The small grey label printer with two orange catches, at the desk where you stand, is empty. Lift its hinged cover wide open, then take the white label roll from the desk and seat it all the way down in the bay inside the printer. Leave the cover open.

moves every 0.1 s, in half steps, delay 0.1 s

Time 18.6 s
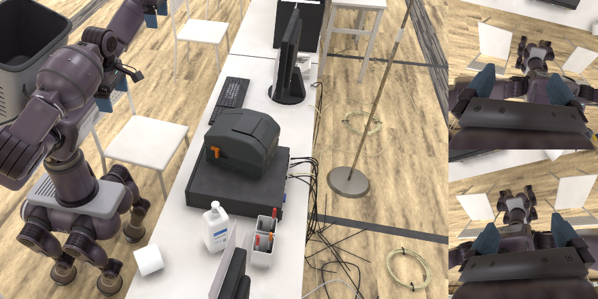C544 R420660467500600501480500402094e386639390 L441643560499600500479500402094e423639634

hold
R507506505 L510510502
R519514513500502500495 L524524503500502500494e515520505
R535528522502504499500 L543546507498504501500e529538509
R549538529502506499479 L560562511498506501479e530546513
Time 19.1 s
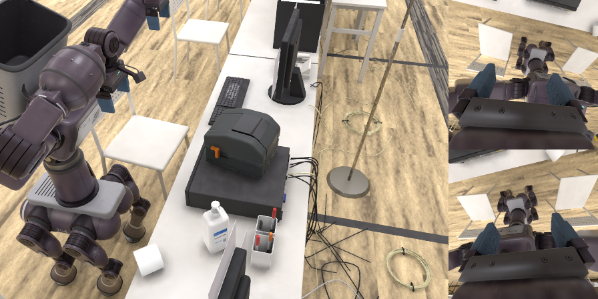C544 R424663469500600501478501402094e389639392 L445648561499600500478500403088e426642635

R559548534503506500500 L573574514497506500500
R562552541503506500468 L574580512497508500482
R565558541502508499500 L576586514497508500500
R568560542503508497481e552508532 L578588514497508500482
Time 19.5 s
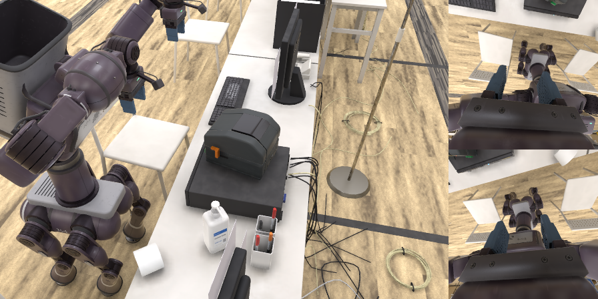C544 R436673477500600502474502404056e400640398 L460664563498600498473498404056e430651638

R568560542503508497500 L578586514497506500500
R567560540503508497482 L574586512497506500483
R567562540503508497500 L574588512497508500500
R565564539504508499493 L576590511497508500494e516522500
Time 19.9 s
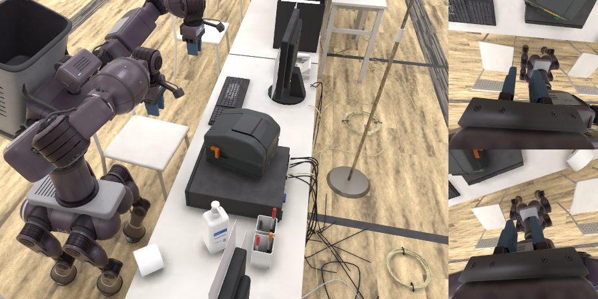C544 R449686485501600504468504405024e411643405 L475681566498600497468496405025e432657640

R564564540503508500500 L576590511497508500500e517518496
R564564540502508499500 L573588511497506500500
R562566541503508497500e549524545 L573590514497506500500
R562568538503508497500e546526544 L574592512497508500500
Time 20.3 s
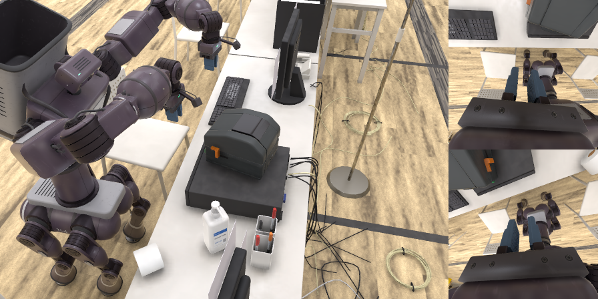C544 R460697492502600505464505407020e419647411 L488697568497600495464494407020e435660639

R561566537503508497500e544530541 L571592512497508500500
R560566535504508499500e544534541 L570590511497508500500
R554562532504506499500 L566586512497506500500
R549554529502506499500 L560580509497506500500
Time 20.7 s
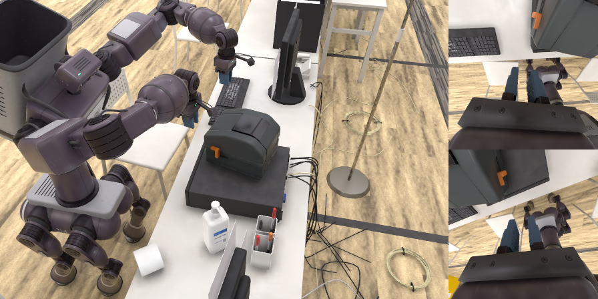C544 R474712500503600507458508409020e430655421 L504718572496600493458492409020e443667635

R535540522502504499500 L548562506497504500500
R523526517502504499500 L532544504497504500500
R512516508 L518524503
L508512501
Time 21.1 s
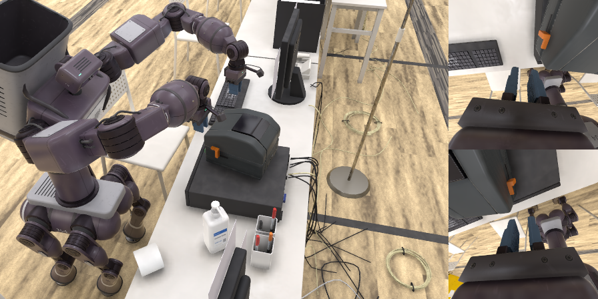C544 R479718504504600508456509411020e434659425 L511728573496600492456491411020e447671633

hold
R498498501
hold
hold
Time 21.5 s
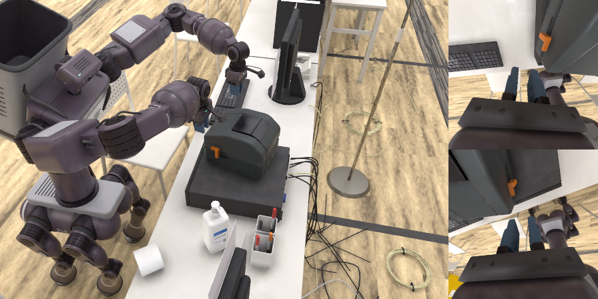C544 R480719504504600508456509411020e434659426 L511728573496600492456491411020e447671632

R504502502 L500504500
R519500510502500499500 L500512497496500501500
R538498520505500496500 L501526492491500505500e503504497
R566500533507500496500 L502544487484500509500
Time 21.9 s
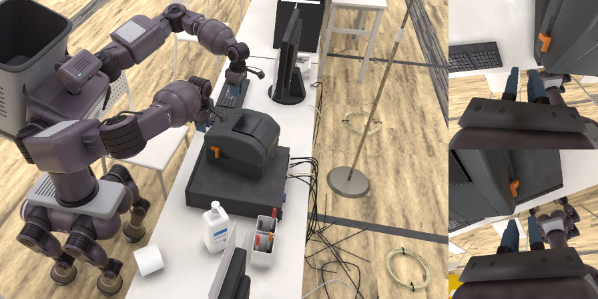C544 R483719506505599509456510411020e436660428 L511731572495599489456488411020e448672632

R585500540510500496500 L504556483478500511500
R597500548512500495500 L503566482474500512500
R604498553512500492500 L504570480472500514500
R605498554512500492500 L500568479479502510500
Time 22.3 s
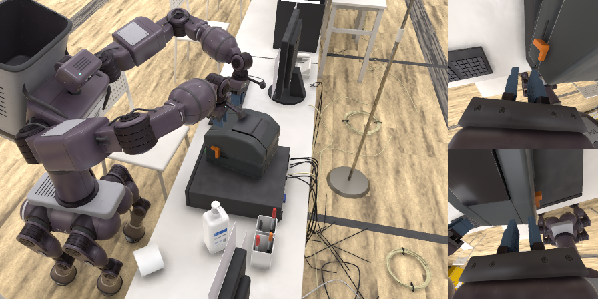C544 R502719515508598516456518412020e442667441 L512744568486595473458470414020e450679631

R604500553512500492500 L497564479488500505500
R594512548510500494500 L496556477496500501500e514520488
R578526538 L497546481e512514487
R548540525503500497500 L498536483e512512487
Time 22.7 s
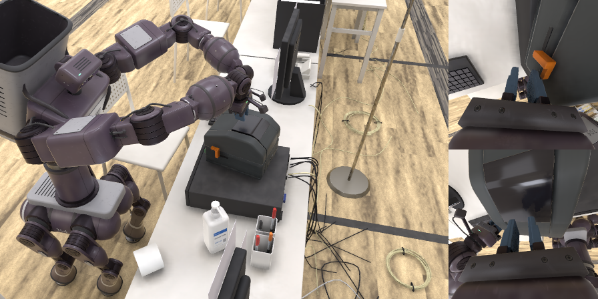C544 R520721524511597523457525413020e446677460 L511755564484593468458464416020e453684629

R523544512 L501528486e511512488
R506544500 L508518485e512512487
R502534499 L518508484e514508483
R502530499 L525506489498500501500e514508480
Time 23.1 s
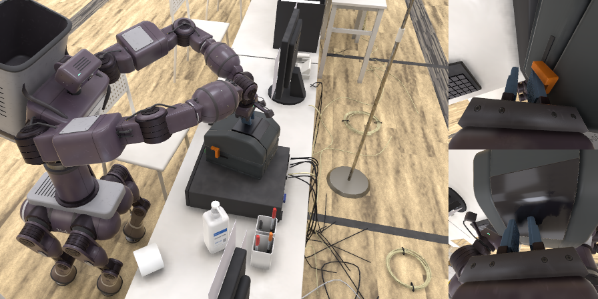C544 R523726525513596523458526413019e447681464 L512759562484594468458465416020e456686626

L529506488
R501530502 L532506485
L532504485
L531502487
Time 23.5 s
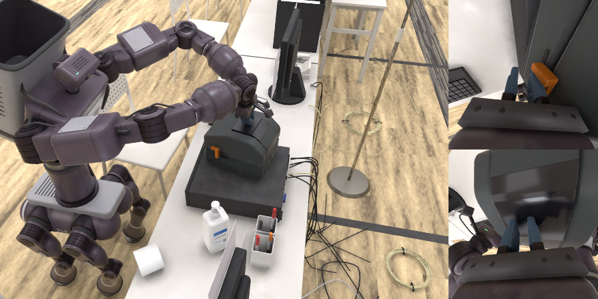C544 R523727525514596523458526413019e446681464 L517759559484593467458464417020e459688622

L529500488
hold
L519500491
hold
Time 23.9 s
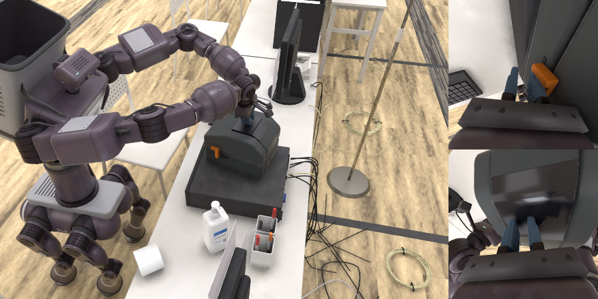C544 R523727525514596522458526413019e447681464 L518759559483593468457464417021e460689620

hold
L507492502
R501526502 L498478513
R501508502 L501444523
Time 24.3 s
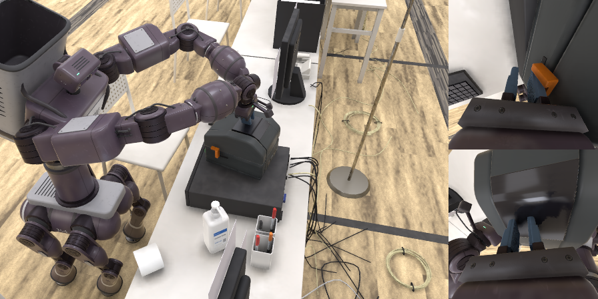C544 R523727525513597523458526413019e447681464 L518758559484593468458464417020e459688622

R499486498 L507414526e482456519
R478462487503500503500 L511392522
R455442473e487446427 L506386513502500499500
R431454460506500498500e480440395 L502390499507500496500
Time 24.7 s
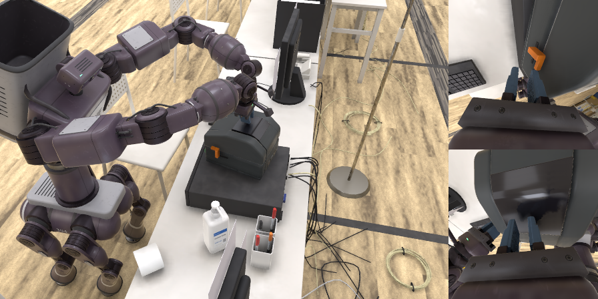C544 R519720523512597523457526413020e446676457 L520739564484593468458464417020e455680625

R418484455506500498500 L502406487512500495500
R412510447507500499500 L504434459516500494500
R406510444507500499500 L502452426518500493500
R399506442507500499500 L497470399519500491500e532470430
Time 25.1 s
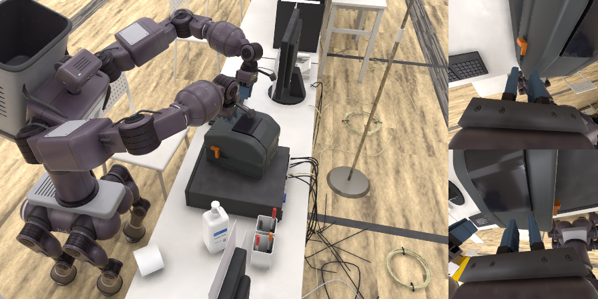C544 R502718513514595527458531415020e440668433 L520723556489597477457474414020e457672620

R396508442507500499500 L495486388519500491500e534474417
R407534448507500499500 L497504386518500493500e536480408
R422564456 L500508387518500493500
R447594472503500500500 L499514395513500494500
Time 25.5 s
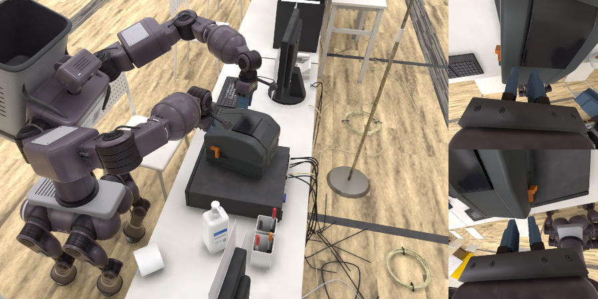C544 R485721504516594531458535416020e433665418 L520721537494599488456486411020e462668607

R475608490e507542486 L497524405
R498614504e521550509 L499538435
R509608513e527550522 L500548466
R512590516 L499548490
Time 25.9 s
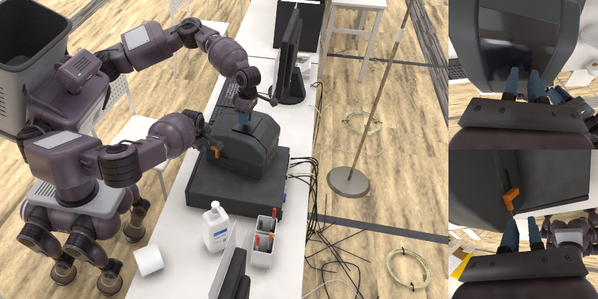C544 R481742502516593532458536416020e433673413 L519725520496600493456492411020e467669592

R513570518 L500542497
R517552514 L502540499
R522544507 L502542499
R526528499
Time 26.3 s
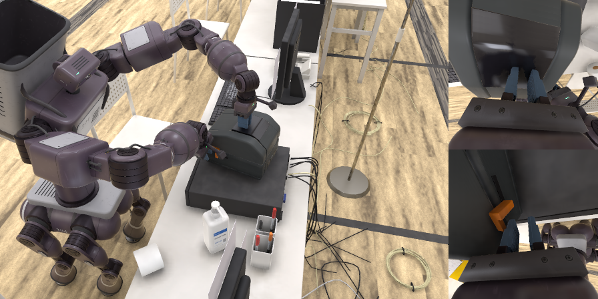C544 R483756506516593532459536416020e438682419 L519728520499600492456492411020e467671591

R532512491
R535500485
R538498483
R544498480
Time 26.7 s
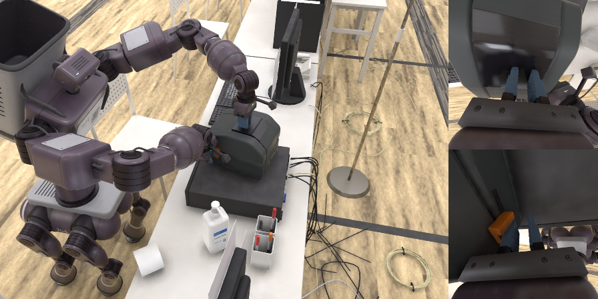C544 R487758504516593532459536416019e439685419 L519728520500600492456493411020e467671591

R542498482
R535498485
hold
hold
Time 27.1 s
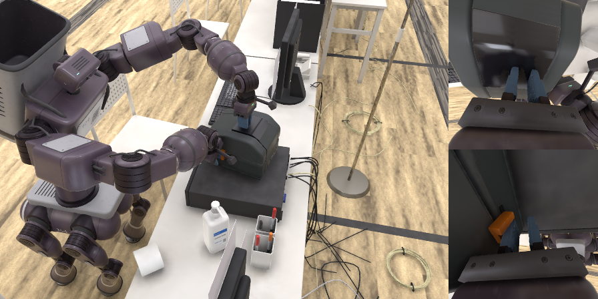C544 R491758502516593532459536416019e439687419 L519728520500600492456493411020e468671591

R515498495
R503490497
R489476499e493472492 L502536499
R484444490e483454480 L500520500
R484420479e476446473 L496500501
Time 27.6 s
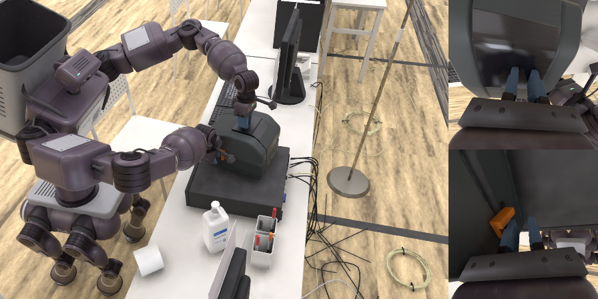C544 R489753502516593532459536416020e438682417 L519728520499600493456493411020e468671591

R492396475e469440471 L475484514498502501500
R486390475e466440474 L448472529493500492500
R469400464496506501500 L423474546491500481500
R450430443491514502500 L411494553489498475500e449470606
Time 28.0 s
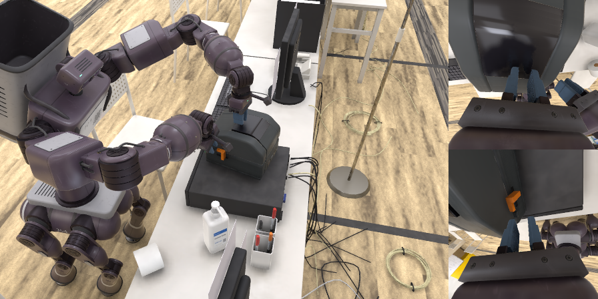C544 R487734497517593532458536417020e433673412 L513724523502599490455492411020e465668597

R440472422488518505500 L411518553489498472500e444480607
R434500412487520506507 L412522555489498472500e442490604
R427508410485520505500 L410520555489498469500e441498594
R423510408486520502524 L411530553489498469500e443508584
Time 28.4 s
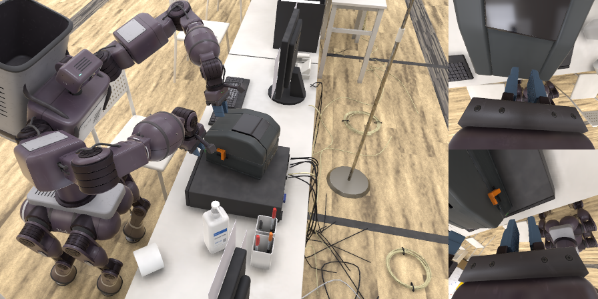C544 R473727479518596520446527420024e418663398 L492725535525595482455495411020e451663623

R426516408487520503500 L425556544489498469500
R427520410485522505522 L439580537489500472500
R427518410485522505500 L459596525489500472500
R428514411485520505520e422498446 L478598517489498472500
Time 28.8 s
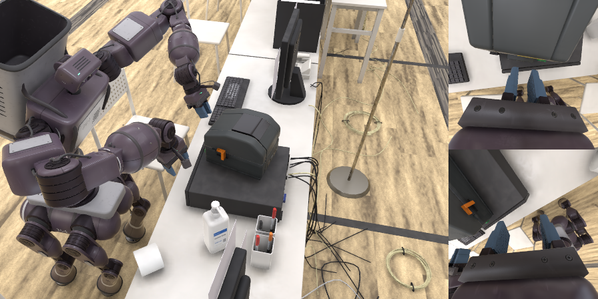C544 R458729461519598509435519427060e403662386 L479739543544586475455498411020e444669635

R427514410487520503500e417498453 L490596506491498474500
R427520410487520503520 L498588501492498478500
R428530411485520505500 L500568500495500485500
R430542413485520505500 L498548501e516528491
